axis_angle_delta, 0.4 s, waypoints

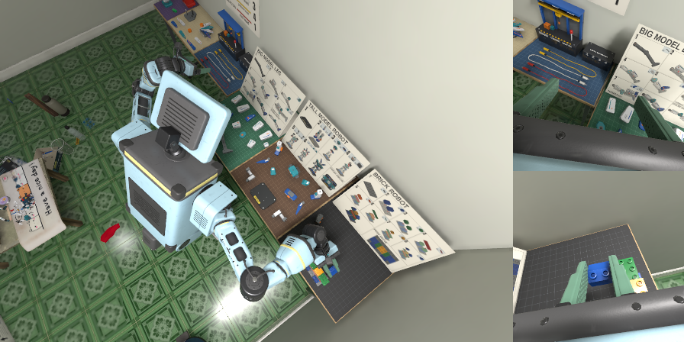R 193 -789 136, -26 -78 -57, -95 31 0, 30. L 555 301 322, 82 -1 -58, -1 -100 0, 110. Base. Camera 52 -530 1223, 25 25 -94, 64 -77 -4

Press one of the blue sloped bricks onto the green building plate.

right position: -2.0 1.0 -0.5; rotation: 0.70 0.16 0.69 0.4; gripper: 0.0
left position: 0.0 0.0 0.0
base: 0.0 0.0 0.0
